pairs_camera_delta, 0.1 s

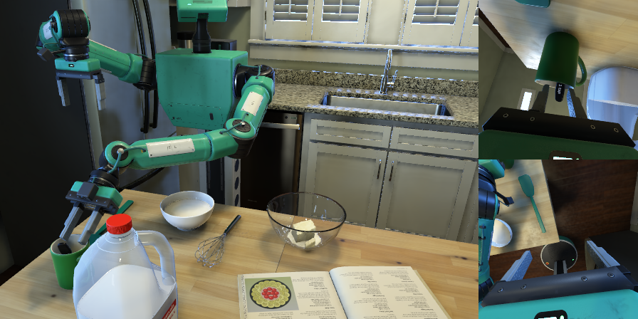R -434 -157 1067, -1 92 39, -95 -13 29, 110. L -359 168 836, -27 82 -51, 95 15 -27, 36. Camera 591, 1 -92 -38

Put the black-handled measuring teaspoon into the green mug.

R: position x=+0 y=+0 z=+0 rotation rx=-0.1 ry=+0.0 rz=+0.0 | L: position x=+0 y=-3 z=+0 rotation rx=-0.1 ry=+0.0 rz=+0.0
